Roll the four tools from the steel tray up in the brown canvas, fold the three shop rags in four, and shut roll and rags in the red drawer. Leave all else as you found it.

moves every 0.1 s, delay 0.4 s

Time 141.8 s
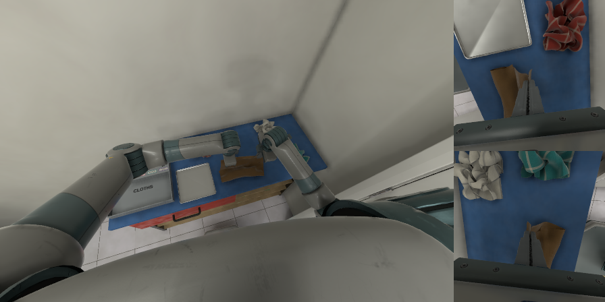C558 R544689358495596526519526406003e593647273 L500686350494597525480474594002e423612308 E488558

hold
L500497497501500500500
hold
R499499499
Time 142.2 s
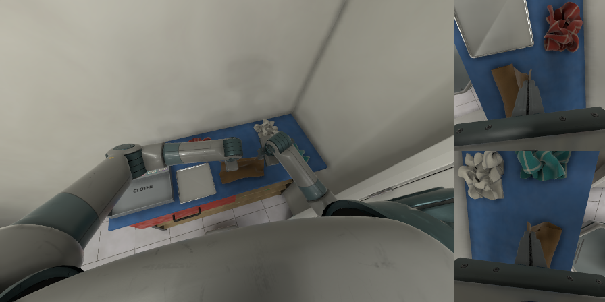C558 R544687354493595532520533408003e596647268 L501684346493594532480467592003e423612308 E488558

hold
hold
hold
hold
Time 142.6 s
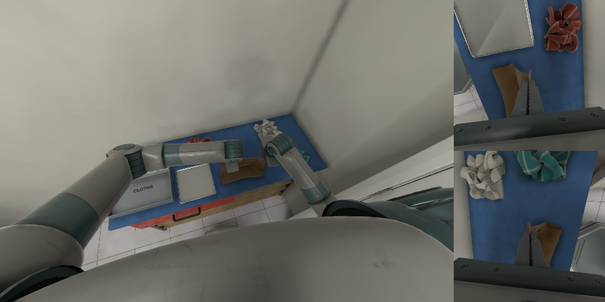C558 R545686354493594533520534408003e598647266 L501683345492594533480466592003e423612308 E488558

R499500498
hold
hold
R500499499501500500500
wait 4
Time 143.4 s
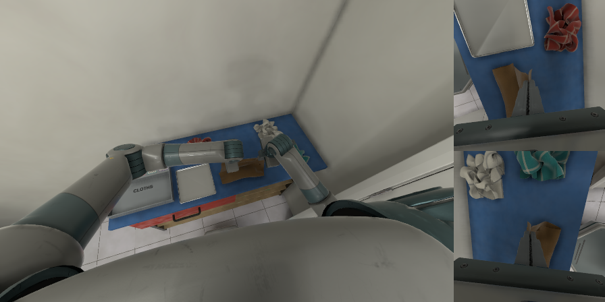C558 R545686353493594533520534408003e598647266 L501683345492594533480466592003e423612308 E488558

hold
R500499496502500500500 L500500495502500501500
R501499492504500501500 L501500491504500501500
R501499489505500501500 L502501487506500501500
R502499488506500502500 L502500486507500501500
R502499488506500501500 L502500486507500501500
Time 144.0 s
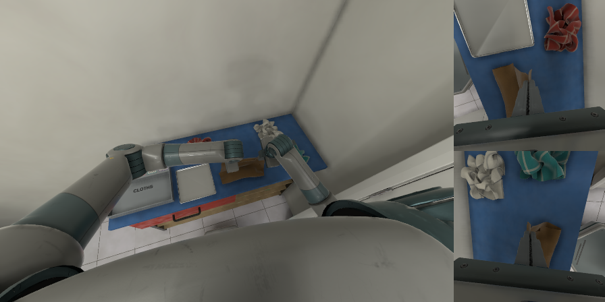C558 R545686354493594534520534408003e598647265 L501683345493594533480466592003e423612308 E488558

R502499489507500501500 L502500487507500501500
R501499489507500501500 L502501486506500501500
R501499489507499502500 L502501486506500502500
R502499488506499502500 L502500486506500502500
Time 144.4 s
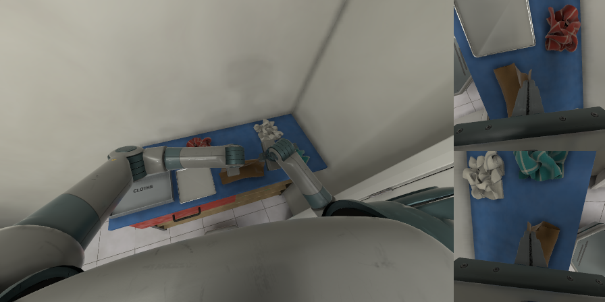C558 R545686351492592538520538410003e600647260 L501683343491592538480461590002e423614307 E488558

R502499488506500502500 L503500487506500502500
R502500488506500501500 L502502487506500501500
R501502489506500501500 L502505488506501501500
R501504490506500501500 L501507488506500501500
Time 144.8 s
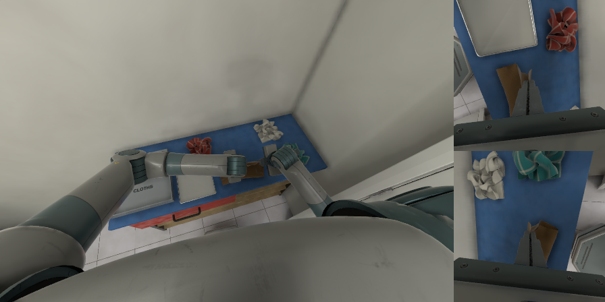C558 R546686348490589544519545413003e602646253 L502684339490589544480455587002e424616305 E488558

R501505490506500501500 L501507489506500501500
R501506490506500501500e501497476 L501507489506500501500
R501506490506500501500e500497476 L501507489505500501500
R501506490506500501500e500497477 L502508489505500501500
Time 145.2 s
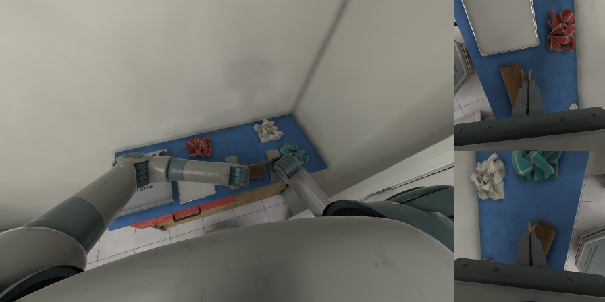C558 R547687345489586549519551416003e605645246 L503684335489586550481449584002e426619303 E488558

R502506490505500501500e501496478 L502507490505500501500
R502506490505500501500 L502507490505500501500
R502506490505500501500 L501507489505500501500
R501506490506500501500 L501507489506500501500
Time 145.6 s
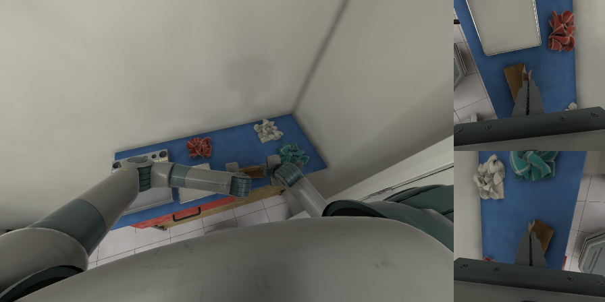C558 R547689342488583555518556419003e606644238 L504687332488583555482444581002e428622301 E488558

R501506491506500501500 L501508489506500501500
R501507491506500501500 L501509490506500501500
R501508492505500501500 L501510491505500502500
R501510492505500501500 L501511492505500502500
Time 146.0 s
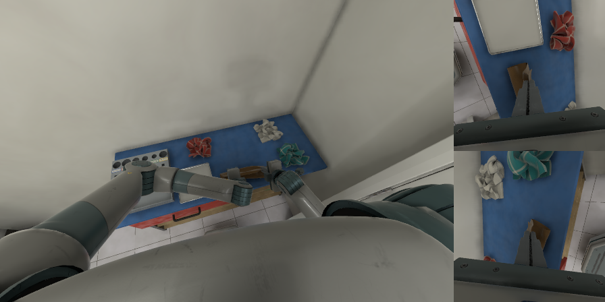C558 R548691340487580559517560422003e606643231 L504690329487580559483440578002e430624299 E488558

R501510493505500501500 L501512493505500501500
R501511493505500501500 L501512493505500501500e507506494
R501510493506500501500 L501512492505500501500
R501510492506500501500 L501512492505500501500
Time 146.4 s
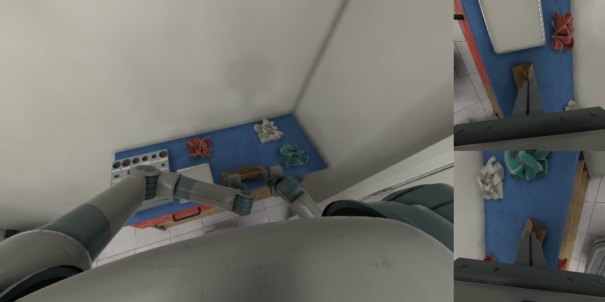C558 R548693337486576564517565426003e606642225 L505693327486576564484435574002e432627297 E488558

R501510492505500501500 L501512493505500501500
R501510492505500501500 L500512493505500501500
R501510493505500501500 L501511493505501501500
R500507495 L500508494
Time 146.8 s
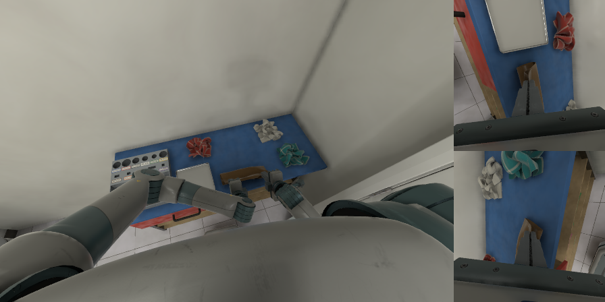C558 R549697336485572567516569430003e605641219 L505696325485572568485431570002e434629294 E488558

hold
L499501498501500500500
hold
hold
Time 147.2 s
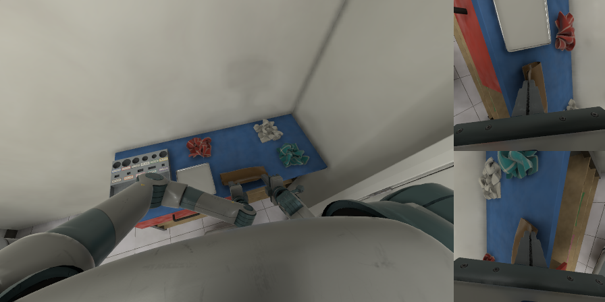C558 R549700334484568571515573433003e604640214 L506701323484568571485427567002e436632292 E488558

hold
hold
R499498498500500500506 L500499499500500500506
R499498498500500500512 L500499499500500500512
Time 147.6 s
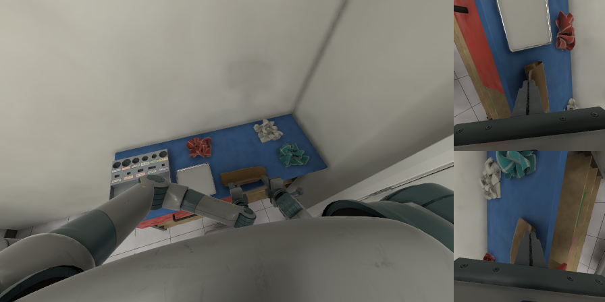C558 R549702333484567572515574435003e603639212 L506702322484567573486426565003e437633291 E488558

L500498499
R500497499500500500508 L500498499500499500508
R500497499 L500497498
R500497498500501500506 L500497498500500499506
R501495494 L500495493
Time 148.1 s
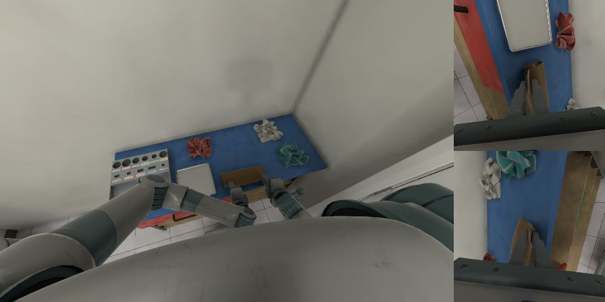C558 R549701333484567572515574435015e603639212 L506702322484567573486426565015e437633291 E488558

R503492489500500500506 L500492489500500499506
R504490485 L501490484
R505489483501500500505 L502489482500500500505
R505488483 L502489482e505502499
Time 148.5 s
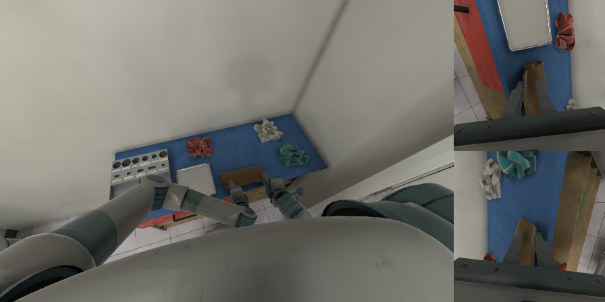C558 R549701333484567572514574434029e603639212 L506701322484567572485426565029e437633290 E488558

R505488484500500500504 L501488482501500500504
R505486488500500500500 L497486486
R507485493500500500503 L494484490500500500503
R507483496 L492483493
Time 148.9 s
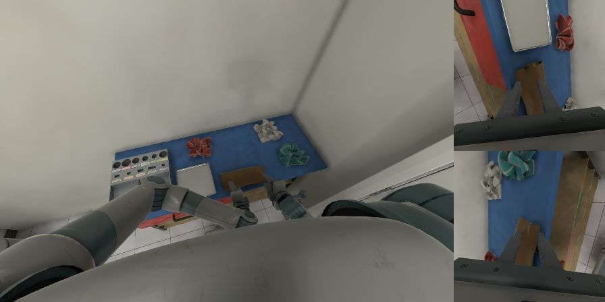C558 R551698329484567573514574435040e604637209 L507698318484567572485426566040e437634290 E488558

R508482498500500500504 L491483494500500500504
R508482498 L491482494
R508483498 L491483494
R505487498 L493487496
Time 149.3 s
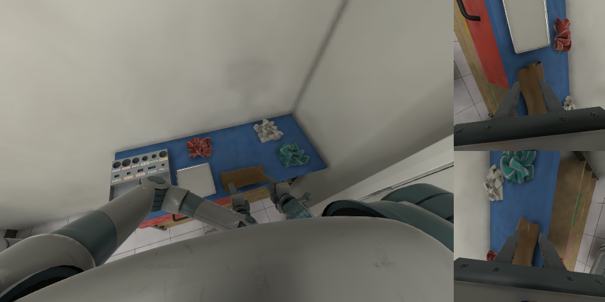C558 R553694325484567572514574435047e607634205 L506694314484567573485426565047e437634290 E488558

R503492498
hold
R500498499
hold
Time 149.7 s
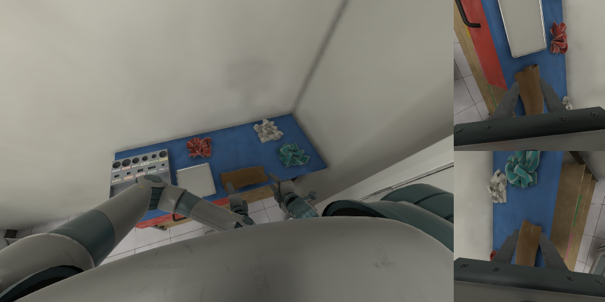C558 R555689325484567572514574434051e611631205 L504689312485567573485426565051e435633291 E488558

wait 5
R504499500500500500503 L504497505495500499505
R508499500500500500505 L507494511489500498510
R512499501 L510491516484500498500e496485516
R513499501 L511489517482500497505e496483518
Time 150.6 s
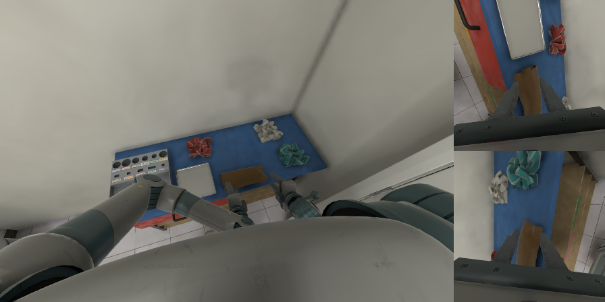C558 R556687325484567572514574435051e612630205 L503688312484567573485426565051e434632291 E488558

R514499501501500499500 L512489517482501497500
R514499501501500499505 L511488517482501496505
R514499500 L511488517482501496500
R513499501 L511489518482500496500
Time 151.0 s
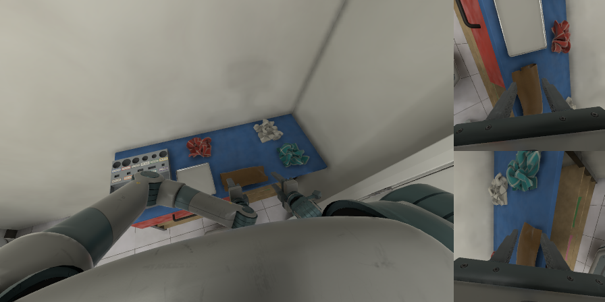C558 R559688325484567572514574434056e614630206 L505686315485575565484434573066e433631293 E488558

R511499502499500500500 L512497518481500496500
R508498503 L512507519481501495500
R506498503498500500500e506499507 L512514520481501495500
R505497503498500499500e505500508 L512518520481501495503
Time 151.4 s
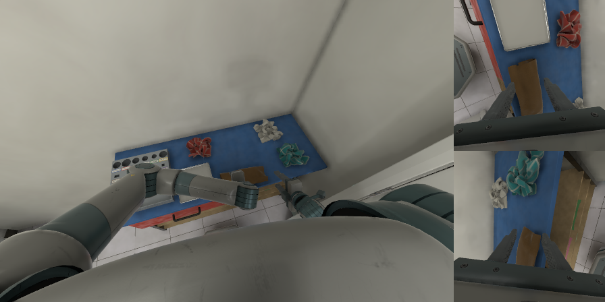C558 R563688326484567573515575435061e617627206 L508683321488586549483450585071e432626298 E488558

R504497503498500499500 L511518519480501495500
R505496503498500499500 L511519519480501495500
R505497503498500499500 L511518519480500495500
R504497503498500499500 L511517518482500495500
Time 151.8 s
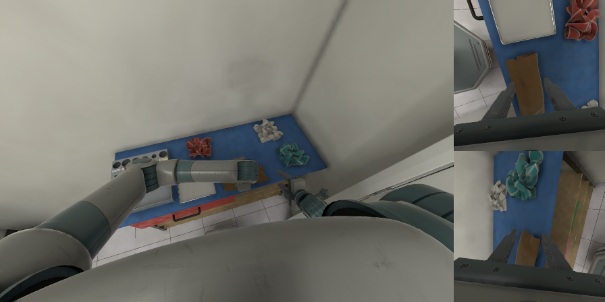C558 R566688327484568572515574434061e620626207 L512685327492595530482469593071e432623301 E488558

R503497502 L508512513487500496500
R501498501499500500500
hold
hold
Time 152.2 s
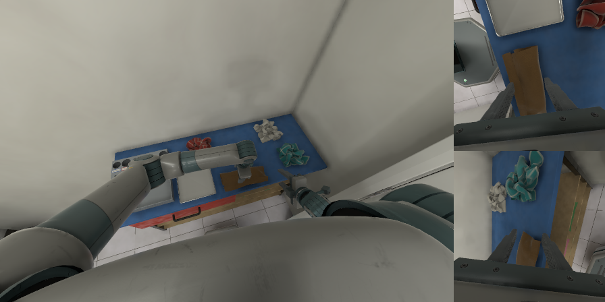C558 R567687328485570570515572432061e623625210 L516692333497600509481491598074e436621303 E488558

hold
hold
hold
hold
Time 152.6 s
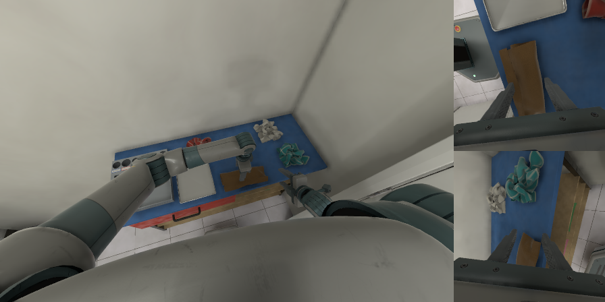C558 R568686328485570569516571431061e624625211 L518694336500600500481500598074e439620304 E488558

hold
R500498500
hold
hold
R499499499
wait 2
L499502501500499500493
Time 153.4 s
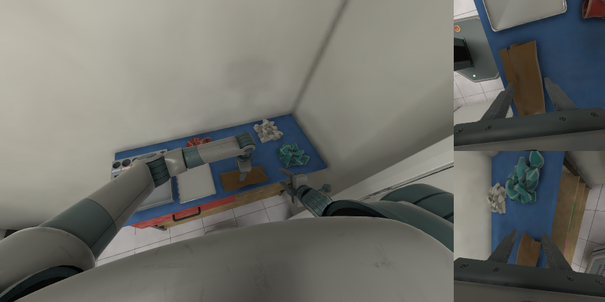C558 R568686329485570569515571431061e624625212 L518694336500600500481500598074e439620304 E488558

L499505503500499500487
L499508504500498500500
L498509505500498500500
L498511503
L499513501
L499515500
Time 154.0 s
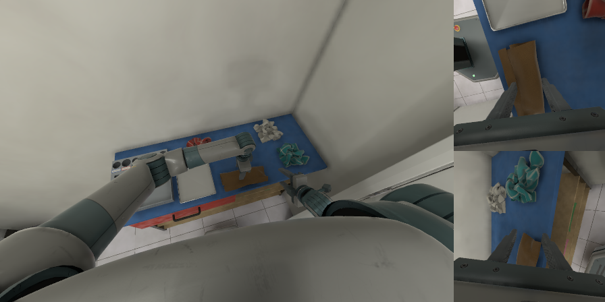C558 R568686329485570569515571431061e624625212 L518695337500600500481500598061e439620304 E488558

L499514499
L499510499
hold
hold
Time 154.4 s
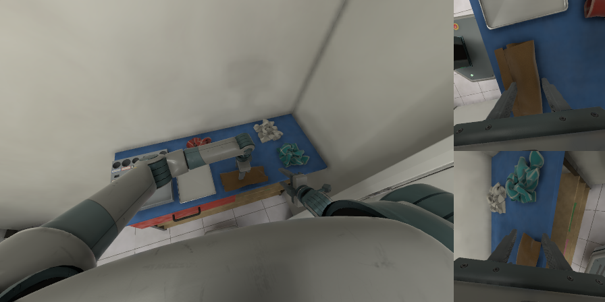C558 R568686329485570569515571431061e624625212 L517699338500600500479500598061e440620303 E488558

hold
hold
L499500499
L499502499
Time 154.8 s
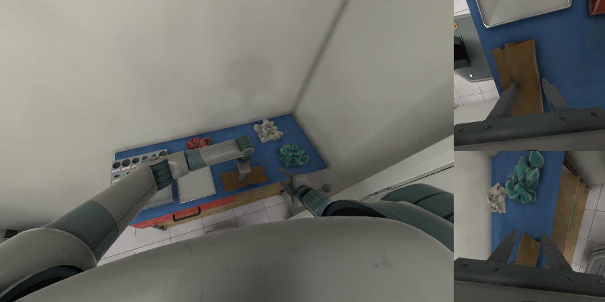C558 R568686329485570569515571431061e624625212 L517702338500600500479500598061e441622302 E488558

L499504499
L499505499
L500505499
L500505499
L500505499
L499505499
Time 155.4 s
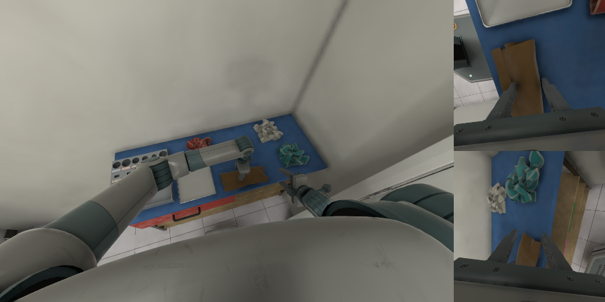C558 R568686329485570569515571431061e624625212 L517703338500600500479500598061e441622302 E488558

L499504499
L499503499
hold
hold
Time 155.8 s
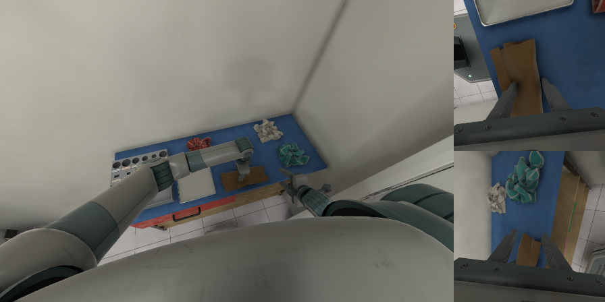C558 R568686329485570569515571431061e624625212 L517705338500600500479500598061e442623302 E488558

hold
hold
L499499499500500500493
hold
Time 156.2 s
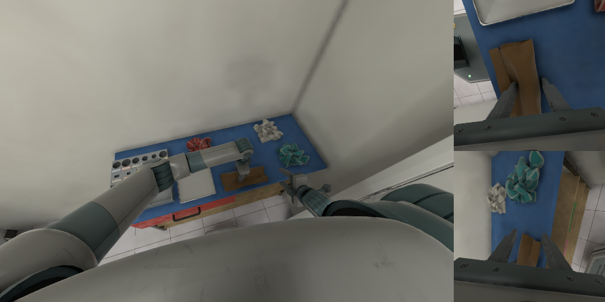C558 R568686329485570569515571431061e624625212 L517706338500600500479500598061e442623301 E488558

hold
hold
L499500500501500500493
hold
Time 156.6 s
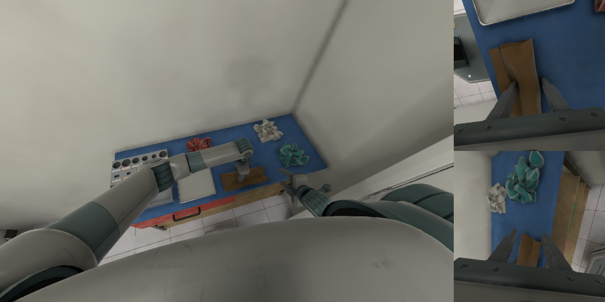C558 R568686329485570569515571431061e624625212 L517706338500600500479500598061e442623301 E488558

L499500500
hold
L499500499500499500493
hold
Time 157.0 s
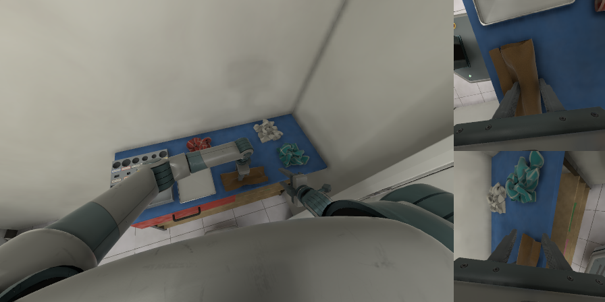C558 R568686329485570569515571431061e624625212 L517706338500600499479501598047e442623301 E488558

hold
hold
L500499499500500500490
L500499499500500500490
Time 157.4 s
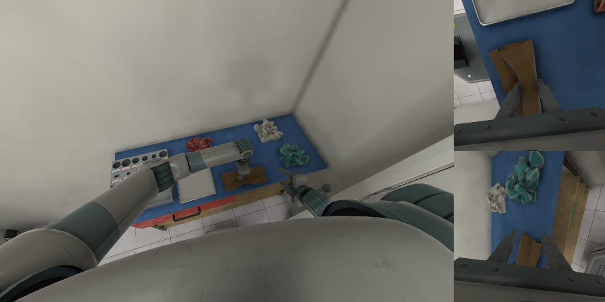C558 R568686329485570569515571431061e624625212 L517706338500600500479500598040e442623301 E488558

L499501499500500500494
hold
L499502498500500500490
L499503498500500500490
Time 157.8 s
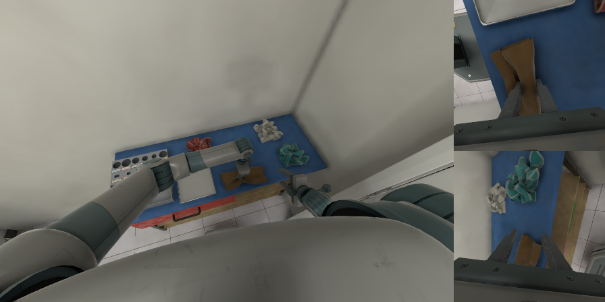C558 R568686329485570569515571431061e624625212 L517706338500600500478500598033e442623301 E488558

L499504498500500500490
L499504497500500500490
L498505498500500500490
L499506499500500500490
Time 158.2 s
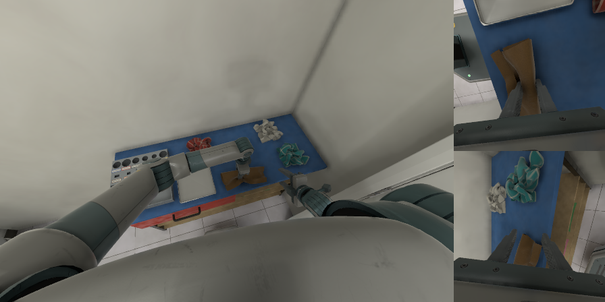C558 R568686329485570569515571431061e624625212 L517705339500600500479500598031e442623302 E488558

L499506498499500500490
hold
hold
hold
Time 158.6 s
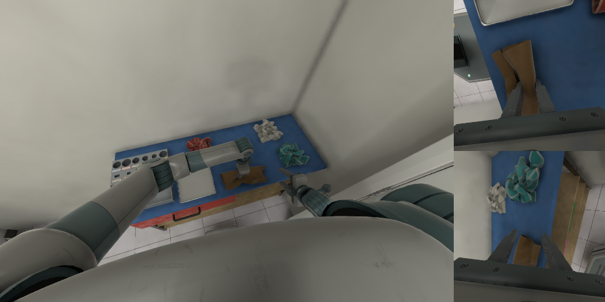C558 R568686329485570569515571431061e624625213 L517705339500600500479500598027e442623302 E488558

hold
hold
hold
hold
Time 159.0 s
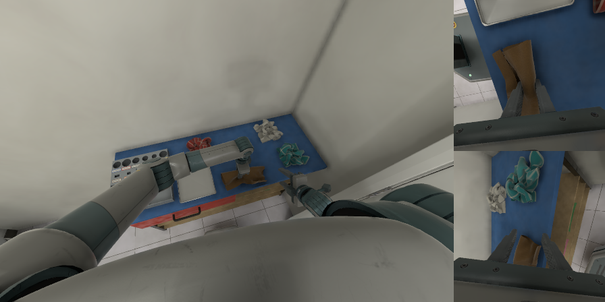C558 R568686329485570569515571431061e624625213 L517705338500600499479501598027e442623302 E488558

hold
hold
hold
hold
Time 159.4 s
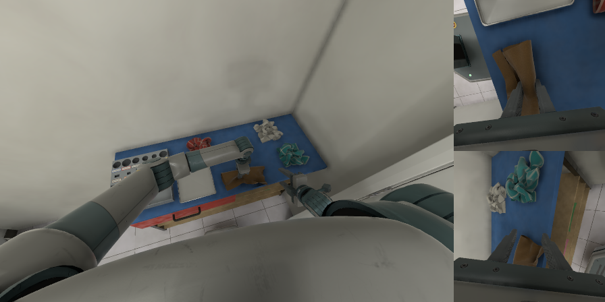C558 R568686329485570569515571431061e624625213 L517705338500600499479501598027e442623302 E488558

hold
L499500499
L499495498
L499490499
L499485499501500500500
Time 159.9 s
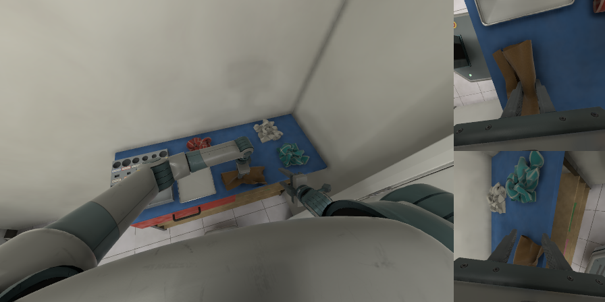C558 R568686329485570569515571431061e624625213 L517705339500600499479501598027e442623302 E488558

L499482499
L499481499501500500490
L499481499e497491507
L499481499
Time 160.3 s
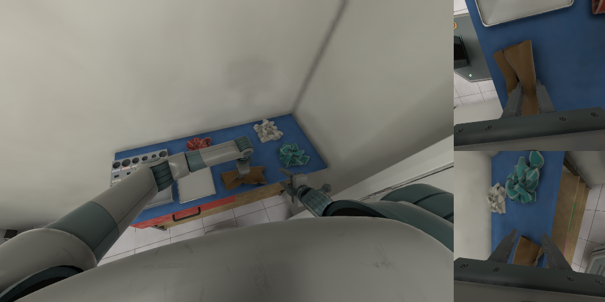C558 R568686329485570569515571431061e624625212 L517703338500600499479501598026e441622302 E488558

L499482499
L499482498
L500482499
L500482499
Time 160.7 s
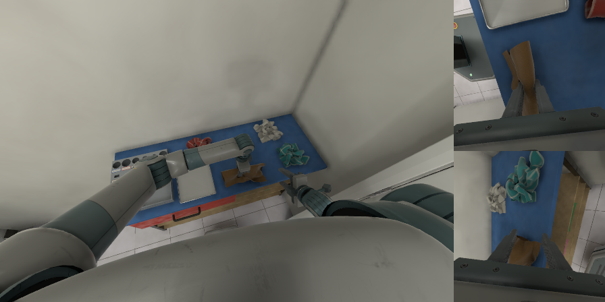C558 R568686329485570569515571431061e624625212 L517698338500600500479500598025e440621303 E488558

L499487499
hold
hold
hold
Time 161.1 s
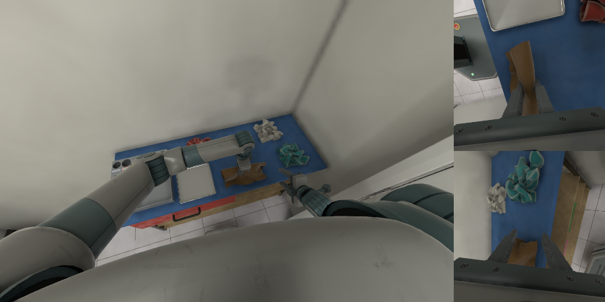C558 R568687329485570569515571431061e624625212 L517693338500600500479500598025e439619305 E488558

hold
hold
hold
hold
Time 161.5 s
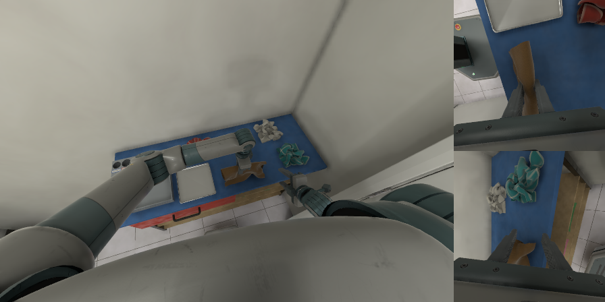C558 R568687329485570569515571431061e624625212 L517691338500600500479500598025e438618305 E488558

hold
hold
hold
hold
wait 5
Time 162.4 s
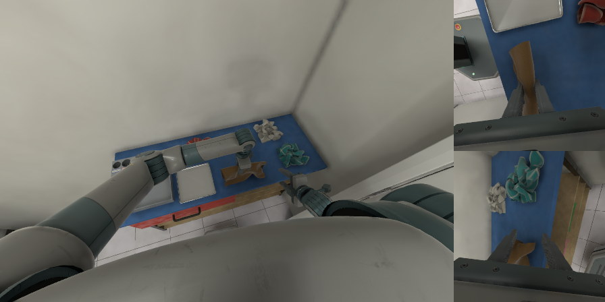C558 R568687329485570569515571431061e624625212 L517691338500600500479500598024e438618306 E488558

hold
hold
hold
hold
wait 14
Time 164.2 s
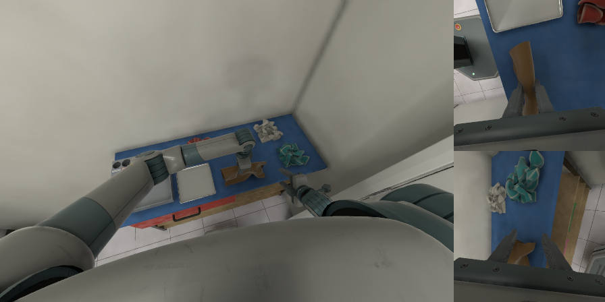C558 R568687329485570569515571431061e624625212 L517691338500600500479500598024e438618305 E488558

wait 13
L500498499
Le499488510
Le498478518
Le497469524
Le498466525
Le500463525
